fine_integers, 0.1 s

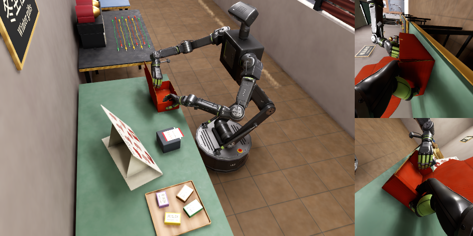R 577 -122 46, 19 12 -98, -8 99 10, 4, tips 15 39 122, 20 57 124, 5 58 124, -13 58 122, -28 59 110. L 560 107 37, 75 -11 -65, 4 99 -12, 15, tips 14 -30 124, 21 -60 125, 4 -60 124, -12 -59 122, -27 -60 109. Base. Camera 867 1430 1198, -21 -70 -68, -97 25 3
57693,-12247,4578,-1105,29431,1663,359,1466,3872,12205,1997,5701,12381,456,5761,12394,-1280,5776,12220,-2776,5932,10952,56012,10728,3694,-127,22886,-1595,1531,1395,-2990,12389,2074,-6032,12458,361,-6011,12363,-1234,-5895,12186,-2729,-5964,10895,0,0,0

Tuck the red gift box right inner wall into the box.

57716,-11734,4653,-1014,29486,1256,0,1875,6657,10885,2000,4297,11849,466,4969,12058,-1226,5159,11936,-2674,5620,10844,55986,10744,2497,-19,22592,-1462,0,1406,-3542,12236,2072,-6039,12457,362,-5944,12365,-1233,-5902,12184,-2728,-5970,10894,11,2,-2
